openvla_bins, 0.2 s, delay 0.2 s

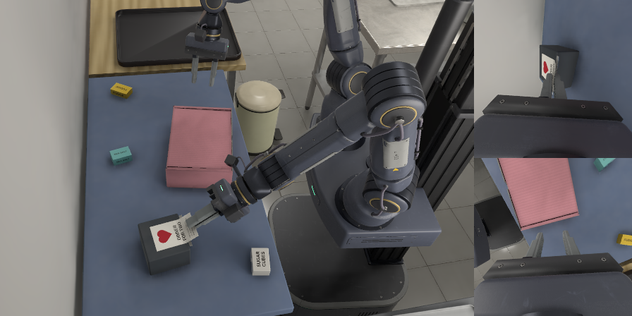R -96 -220 1242, -15 86 48, -98 -18 3, 39. L -99 147 997, -84 53 12, 41 47 78, 4. Base. Camera 926, 7 -67 -74

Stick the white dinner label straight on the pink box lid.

128 128 128 128 128 128 90 126 114 109 128 128 128 0 128 128 128
